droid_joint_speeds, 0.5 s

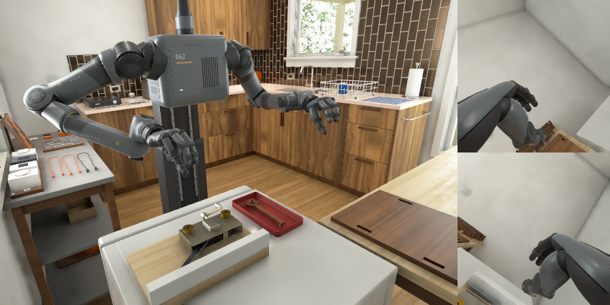R joints -27 67 -23 132 -61 -39 112, 459 -233 227, 71 6 -70, 70 2 71, 40, tips 16 18 124, 26 75 125, 6 75 125, -13 40 66. L joints -26 42 -3 135 38 -12 0, 508 249 255, 70 -30 -65, -60 26 -76, 48, tips 17 -15 124, 26 -79 125, 6 -79 125, -13 -40 66. Torso joints 782. Camera 1046 -506 482, -78 53 -33, 57 82 -4

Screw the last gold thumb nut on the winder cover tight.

[-0.09, 0.04, 0.13, -0.04, -0.19, 0.13, 0.19, 0.58, 0.000, 0.000, 0.000, 0.000, 0.000, 0.000, 0.000, 0.000, 0.000, 0.000, 0.000, 0.000, 0.00, 0.00, 0.00, 0.00, 0.00, 0.00, 0.00, 0.50, 0.000, 0.000, 0.000, 0.000, 0.000, 0.000, 0.000, 0.000, 0.000, 0.000, 0.000, 0.000, 0.000]
